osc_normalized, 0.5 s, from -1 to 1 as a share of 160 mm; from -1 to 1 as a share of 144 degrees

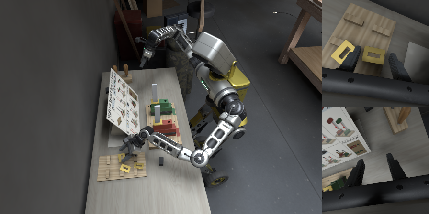R 386 -358 265, 40 -15 -91, -34 -94 0, 49. L 638 141 49, 69 -3 -72, -3 -100 0, 62. Base. Camera 615 790 1102, -20 -65 -74, -95 30 -1

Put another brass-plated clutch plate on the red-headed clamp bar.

[0.000, 0.000, 0.000, 0.000, 0.000, 0.000, 0.11, 0.003, -0.002, -0.081, 0.000, 0.000, 0.000, -0.12, 0.000, 0.000, 0.000]
